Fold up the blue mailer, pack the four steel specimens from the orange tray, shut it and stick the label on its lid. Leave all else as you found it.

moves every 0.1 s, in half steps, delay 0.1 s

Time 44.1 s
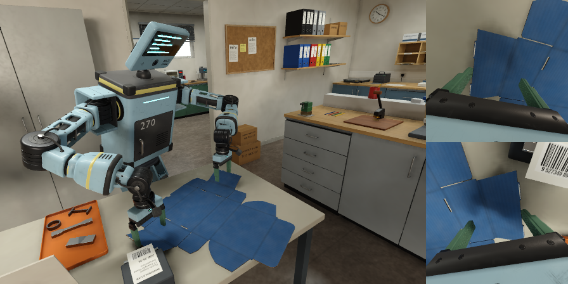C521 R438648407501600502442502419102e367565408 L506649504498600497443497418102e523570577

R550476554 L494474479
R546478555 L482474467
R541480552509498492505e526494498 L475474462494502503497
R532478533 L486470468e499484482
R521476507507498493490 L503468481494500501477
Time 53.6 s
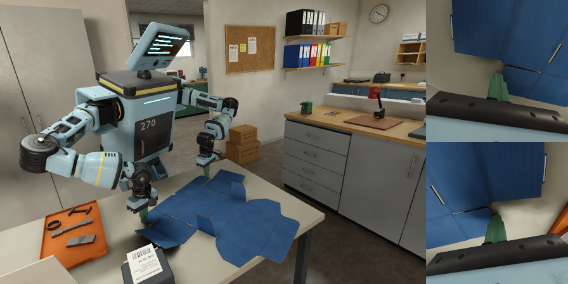C521 R424655432490599501442495418000e364566409 L484655519496600509443505418000e523574577

R518458525e508482497 L482458475
R518464525 L482466477
R508482511 L492482489
R495500493505500495500 L503500508497502505500
R482524475507500495500 L517522526495500505500
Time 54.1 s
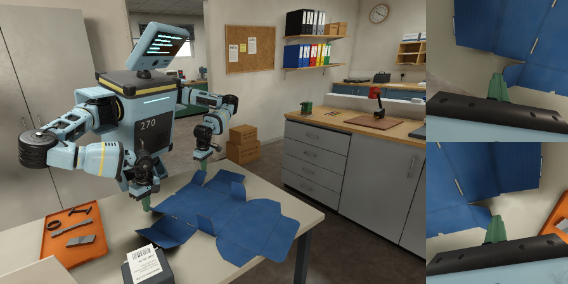C521 R426644436491600503443497418000e364563408 L481645515495600507443503418000e523570574

R476540466507500495500 L524540534493500505500
R482552475507500495500 L519552527491500506500
R492552489507500495500 L508552511491500506500
R503536506509500492500 L497536494491500506500
R511514516510500490500 L489514482489500508500e499508506
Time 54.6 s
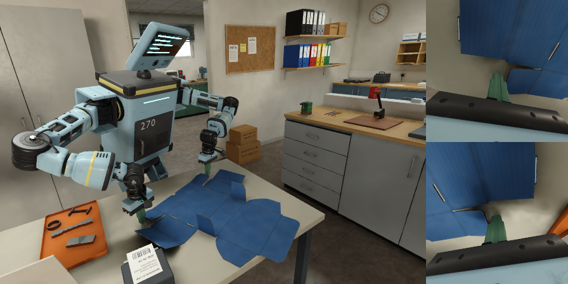C521 R422655430496599509443505418000e358565409 L485655521490599501443495418000e524576586

R516490522518500487500 L484490476480500514500e501500520
R519472527527500481500 L482472475473500519500e505500540
R524458536536500476500 L474460468466500524500e502504548
R532456547538500475500 L466456457462502527500e498508539
R540464556527500481500 L458462444471502521500
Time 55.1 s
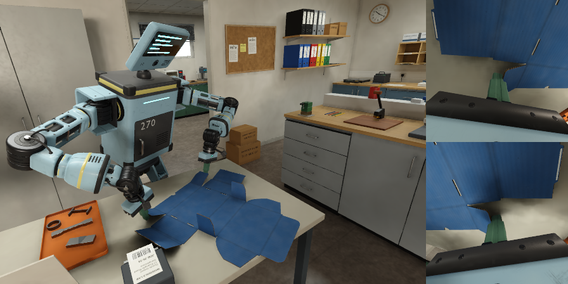C521 R426651436510595529445530422000e353564410 L482652515476595481446471421000e524577593

R540476556510500490500 L460474442
R540488558496500503500e551504489 L459488440506500497500
R543504560486500513500 L459504440516500489500
R539518550475500518500 L465518449525500482500
R532528543469500521500 L471528458529500479500
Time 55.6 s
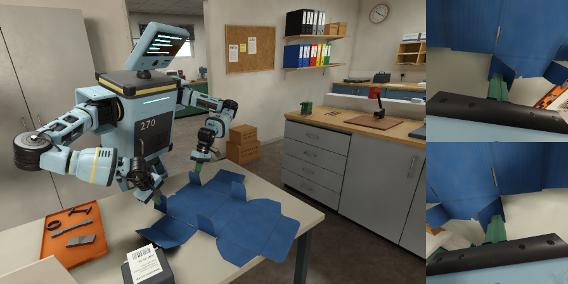C521 R437646451514592536447537424000e362565409 L471646500471592475447463424000e522579580

R521534531472502517500 L479532469527500479500
R516536522478502514500 L484536478522500484500e465500423
R508532513484500511500 L490532488514500489500
R505524507489498508500 L495524493511500492500
R503514504495500505500 L498514498
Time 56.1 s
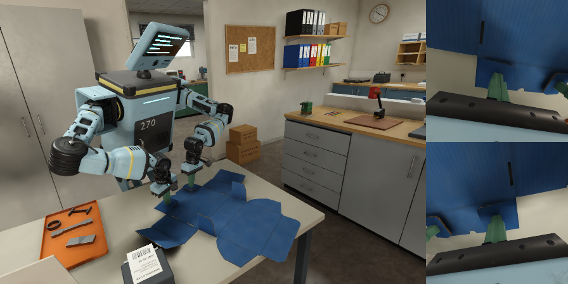C521 R443654459499599513443510419000e385571410 L465655492487599496443489419000e513579556

R500510502 L500508498502500500500
R500490498504500499500 L502488502500500502500
R499462494506498499500e482476491 L505462505497500505500
R498426486508498499500e469456487 L510428510495502507500
R499412484510494496510e463454488 L511410514495508509500
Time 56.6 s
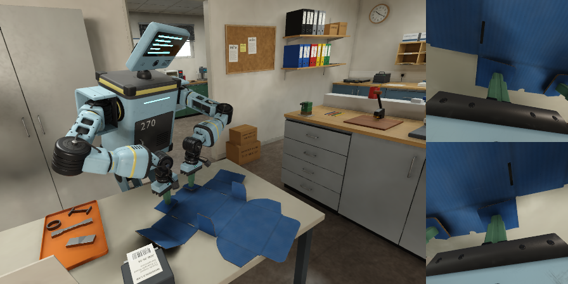C521 R443651458497599512443509418000e386569410 L466652492488599499443492418000e513578555

R516428485508478488508e475468494 L505424519496526511500
R539450489507460481517e493480497 L498448523494546511500
R562476496506442473500e514492502 L492470526494564511500
R575494499503430467518e527504504 L485488529493578509500
R578502503500426464500e529510505 L483492529491584510500
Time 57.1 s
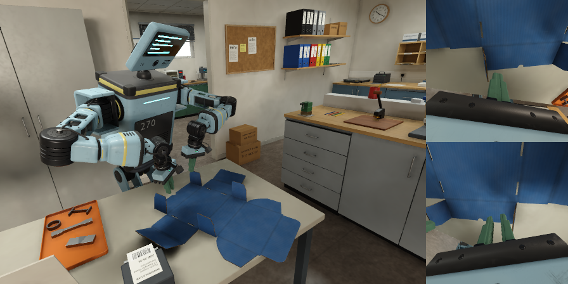C521 R450635456507598520470521407017e382562408 L466635498478597499421481441000e519569563

R576508507502428463507e532514507 L483494531491586510500
R574516520502434463500 L485494529491586510500
R570530533500438465507 L485496531493584509500
R569542547500442464500 L485500529493582507500
R566546554502446463506 L486510527493574507500
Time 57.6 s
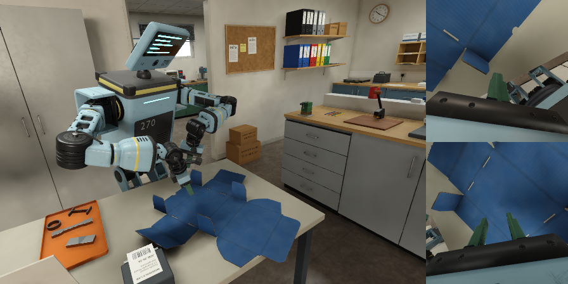C521 R471638460523592531540520410042e392567410 L461633506473596511406471517000e519569563

R562550556502448465500 L489536520495552505500e495516495
R558550553501450467500 L492558514496528503500e493524497
R544546543500462474500 L495556507498512502500
R529540528501476482500 L496542503
R512534512501488492500 L498522500
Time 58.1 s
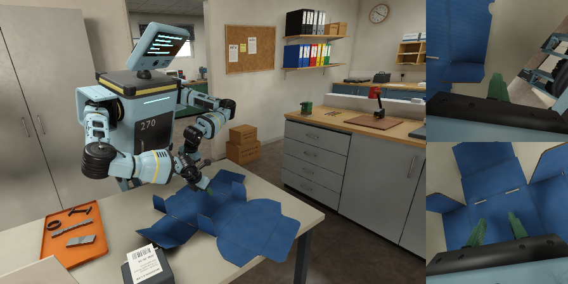C521 R487651473532583545579503439048e404580417 L459642511475595518422469555000e517574562

R503530504500496498503
R500524500
R496528503e505506505
hold
hold
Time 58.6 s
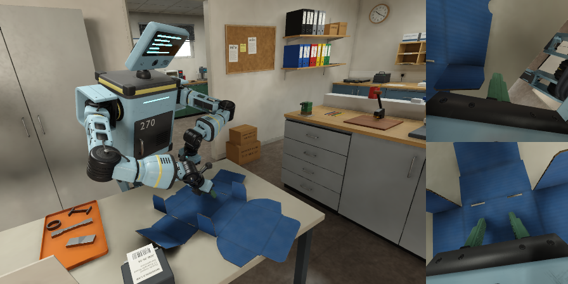C521 R489655475533581548582500443051e405583420 L458645511475595517422469555000e517576562

hold
R496528503
hold
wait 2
L506498499
hold
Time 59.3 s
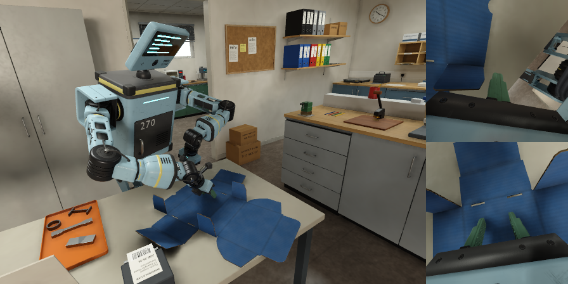C521 R489655475533581548582500443051e405583419 L458645511475595517422469554000e517576562

hold
hold
L507500495
L513500492
L518498487
L524496484
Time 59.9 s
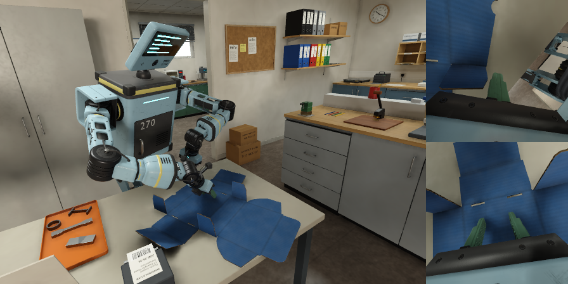C521 R489655475533581548582500443051e405583419 L460645510474595517422469554000e517576562

L524490484
L526484483
L531480479
L536476476500498498500
L544476470
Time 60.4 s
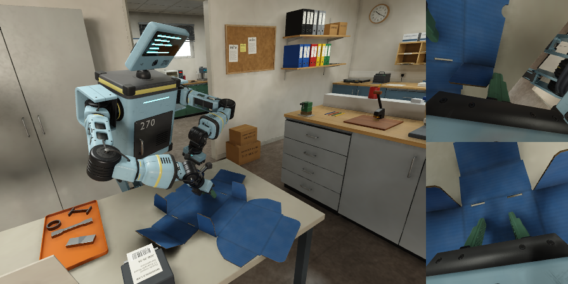C521 R489655475533581548582500443051e405583419 L465640506474595518422468554000e517574562

L549478467
L555486464
L557494464
L555504464e496490487
L551512467
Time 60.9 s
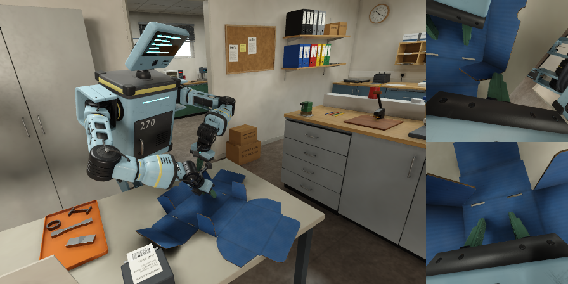C521 R489655475533581548582500443051e405583419 L477635498474595518422468554000e517570560

L544518472
L538522475
L531522481
L528516483497500496500
L531500481495500493500
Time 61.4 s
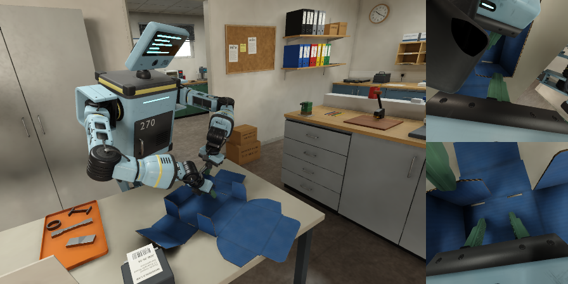C521 R489655475533581548582500443051e405583419 L487637491475595517422469554000e516570556

L542484473491500485500
L564476457483500474500
L584478443476500466500e503462493
L604480430468500457500e500464490
L614486420465500451500e496474489
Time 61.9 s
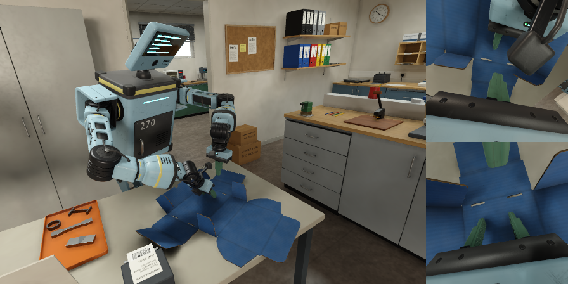C521 R489655475533581548582500443051e405583419 L500634482493600506418491556000e516564554

L618492417468500455500e490488479
L613500422473500462500e483502472
L593520438481500473500e479518471
L567544454487500484500e475532470
L534562476494500491500
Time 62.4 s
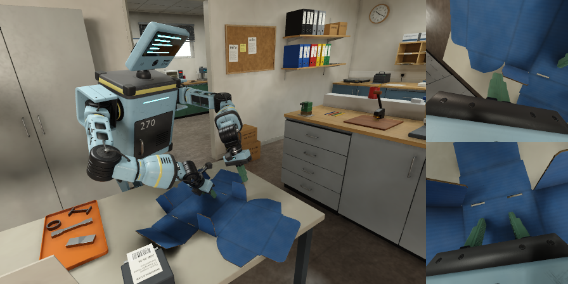C521 R489655475533581548582500443051e405583419 L531634461530593480423536553000e512562548

L509560492
L491542506
L484516513
L482494515
L474490517
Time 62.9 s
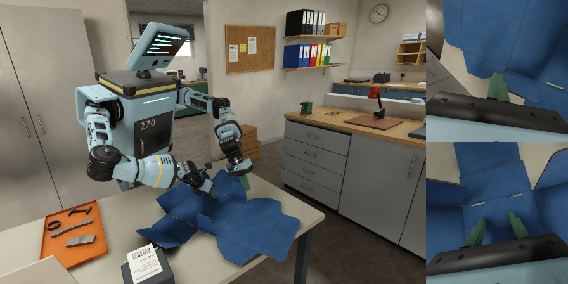C521 R489655475533581548582500443051e405583419 L531643461533592478424540552000e509569546

L471484519500500502500
L465480522
L458482527
L451484533e518478521
L447492535
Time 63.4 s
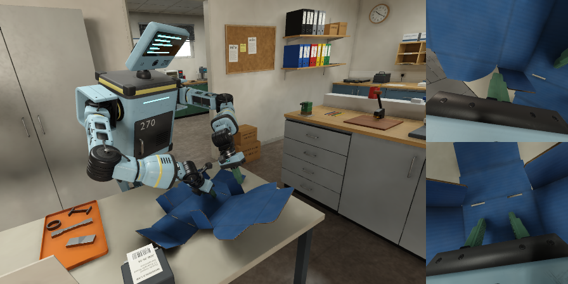C521 R489655475533581548582500443051e405583419 L523636466534591477425541552000e514564551

L447502535
L451512533
L454518530
L462526527
L469528521
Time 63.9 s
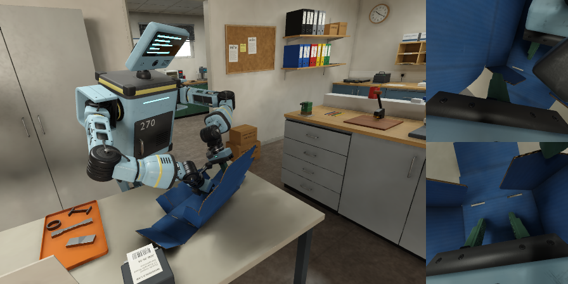C521 R489655475533581548582500443051e405583419 L511635474534591477425541552000e517562556

L478528516
L490524510
L499520504
L502516502
hold
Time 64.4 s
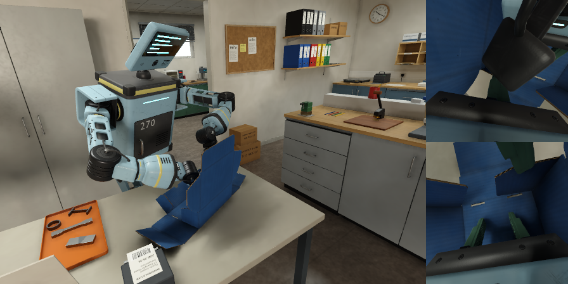C521 R489655475533581548582500443051e405583419 L506637478533592477424540552000e518563557

hold
R491512493495510509495 L504516499506500509500
R483492483492520515482 L502518502513500518500e497500494
R472456466492534526500 L501518504521500529500
R468420455491544532487 L495514505526500536510
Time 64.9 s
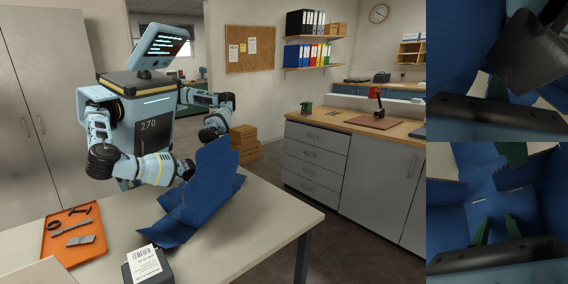C521 R487654473531584544578503438034e405581418 L506638478527595482422532554000e518563557

R459408450490552536500e486420476 L489510506527500538508
R451416450490556538494 L483510509524500536515
R439436450490564534500 L484508511521500531500
R425460450491572530494 L484508511516500524523
R414476450491578528500 L484506511516500522500
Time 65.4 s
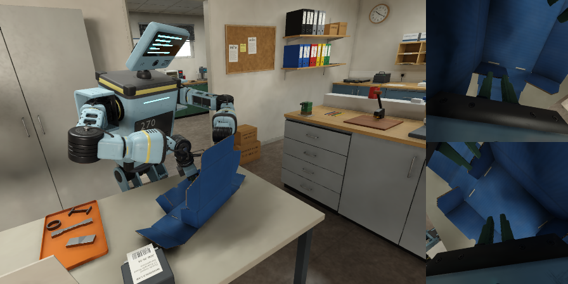C521 R473632459519596520529514405009e399563412 L503638479495600504418493557026e515566552

R408484449490580526500e440472484 L486508511516500520514
R406488451490582524500e439476488 L484504511514500520500
R409490455490578524492e444484491 L486506511514500520513
R427502464493562519500 L486506511514500520500
R449516474494544515500 L486510511513502518500
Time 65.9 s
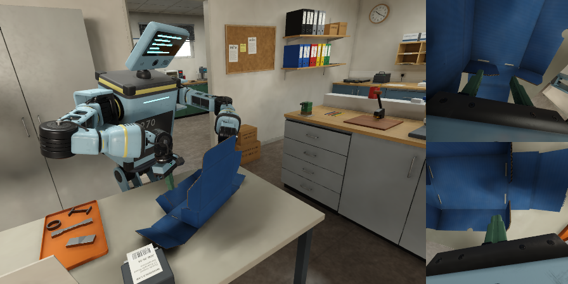C521 R449628446505600502456504410000e383556408 L500636481479597514420475555059e512567549

R475524486497524509500 L490510510511502514500
R495526495 L491510508
R509522494
R517522491
R524524486
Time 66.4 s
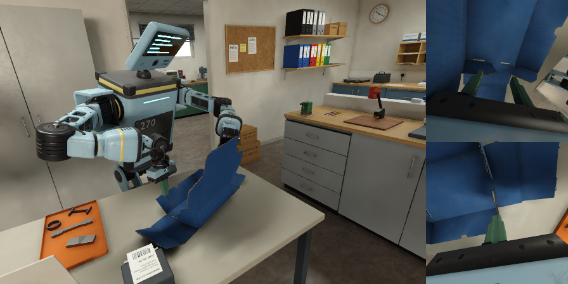C521 R446632443501600500443500418000e380558407 L499635482474595518422469554060e511568548

R528526483500500502500
R528528483
R526530485
R524532486e525508504
R524532486
